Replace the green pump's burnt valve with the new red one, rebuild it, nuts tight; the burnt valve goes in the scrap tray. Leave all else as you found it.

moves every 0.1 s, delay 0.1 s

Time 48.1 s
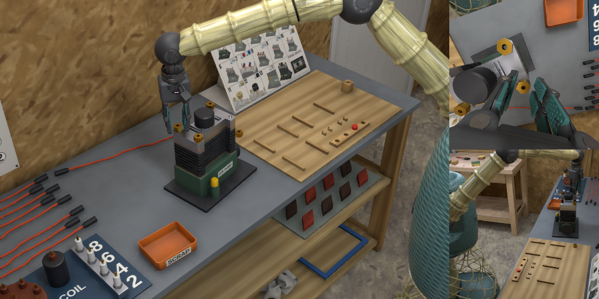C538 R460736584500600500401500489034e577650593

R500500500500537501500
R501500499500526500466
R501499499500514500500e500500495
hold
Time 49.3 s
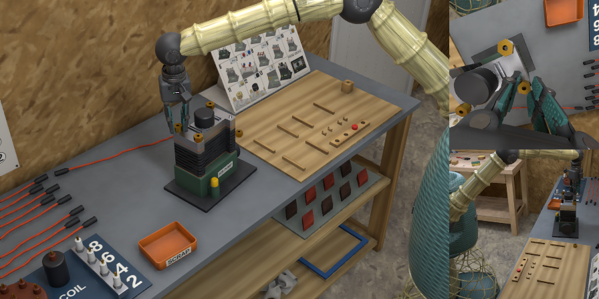C538 R461736584500600500405500469024e577651594

R499500499499441500500
R499501499499441500500e498515526
R499501499500443500500
R500501499500444500500e498516523
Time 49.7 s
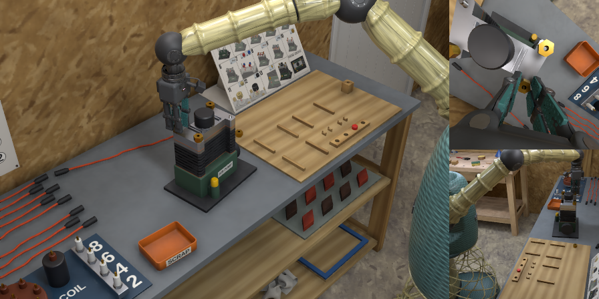C538 R460736584500600500463500407022e577656605

R500501499499444500500
R500501500499444499500
R500501499500445499500e497516517
R499501499500445500500
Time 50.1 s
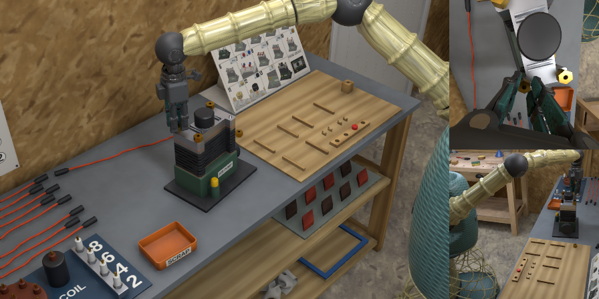C538 R460736584500600500544500410022e576662613

R500501499499445500500
R500501499499446500500e497516515
R500501499499447499500
R500501499499447499500e496517512
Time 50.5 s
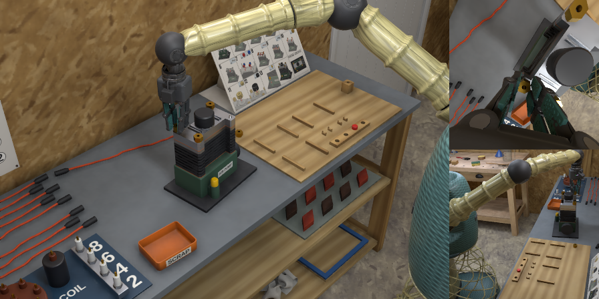C538 R460736584500600500596501470022e575668620

R500501499499446500500
R500501499499447500500e497516511
R500501499500447500500
R500501499500447499500e496516509
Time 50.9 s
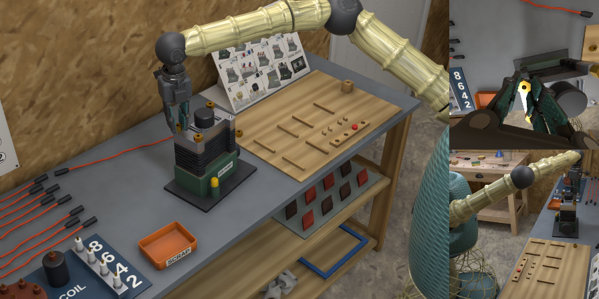C538 R460736584500600500588500548022e574674625

R500501499500447499500
R500502499499449499500
R500502499499453500500e497514507
R500502499499462500500
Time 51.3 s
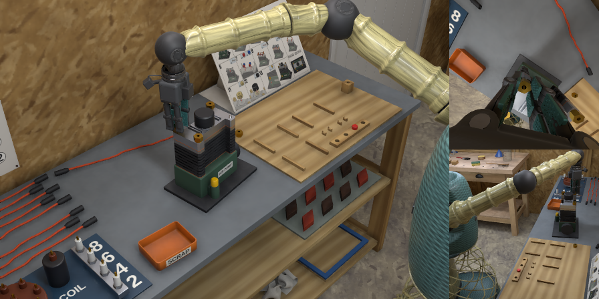C538 R460736584500600500530500596022e573679628

R500502500500471500512
R500502500500483500500
hold
hold
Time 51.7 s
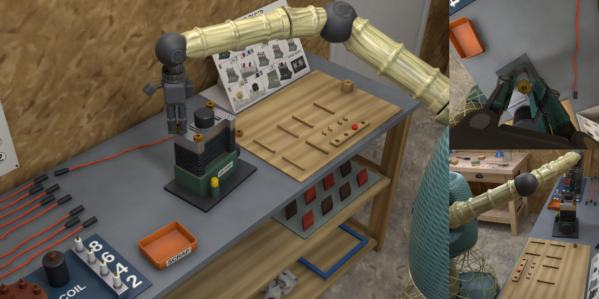C538 R460736584500600500494500600034e572683629

R500498499
hold
hold
hold
R500500500500514500500e500500500
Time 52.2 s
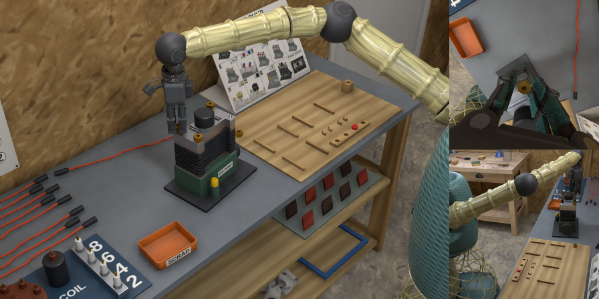C538 R460736584500600500494500600034e572683629

R500500500500530500500
R500500499500542500500
R501499499500548500500e502489495
R500499500500551500500
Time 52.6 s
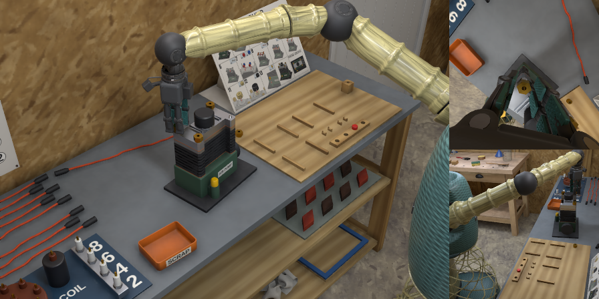C538 R460736584500600500533500594034e573680628

R500500501500553500500e503488493
R500500500500553500500
R500500499500553501500e503488493
R500499499500553501500
